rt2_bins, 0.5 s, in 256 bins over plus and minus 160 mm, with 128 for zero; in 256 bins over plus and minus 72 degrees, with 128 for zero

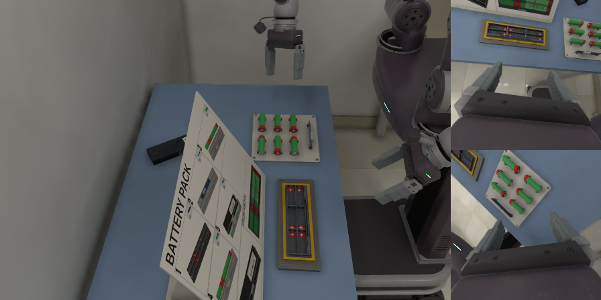R 411 -86 139, 2 43 -90, 69 -66 -30, 94. L 228 327 131, 67 -11 -73, -16 -99 1, 94. Camera 543 1000 896, 3 -71 -70, -100 -1 -4

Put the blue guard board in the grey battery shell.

0 102 176 108 143 106 158 185 127 138 125 140 149 95 43
